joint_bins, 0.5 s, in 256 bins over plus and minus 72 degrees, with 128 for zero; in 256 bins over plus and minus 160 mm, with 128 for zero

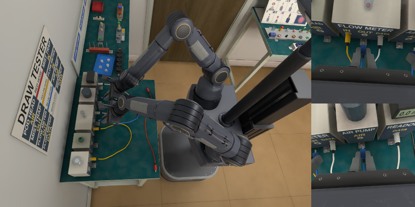R joints -12 47 -4 95 106 -21 73, 618 -138 65, 55 -2 -84, -4 -100 0, 12. L joints -26 59 -3 83 114 -30 76, 622 -10 60, 54 0 -84, 0 -100 0, 12. Torso joints 494. Base. Camera 496 371 986, -14 -45 -88, -99 5 13

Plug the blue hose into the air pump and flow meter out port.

130 132 129 124 128 129 124 0 129 130 128 126 128 128 128 0 128 128 128 128
